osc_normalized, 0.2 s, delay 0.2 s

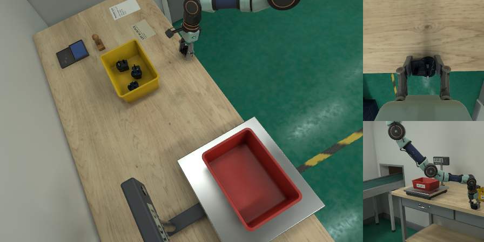R 417 -369 873, 31 0 -95, 1 -100 0, 50. Base. Camera 677 310 1707, -10 -43 -90, -87 47 -13

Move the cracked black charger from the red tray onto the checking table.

[0.002, 0.001, -0.002, 0.000, 0.000, 0.000, -0.39, 0.000, 0.000, 0.000]
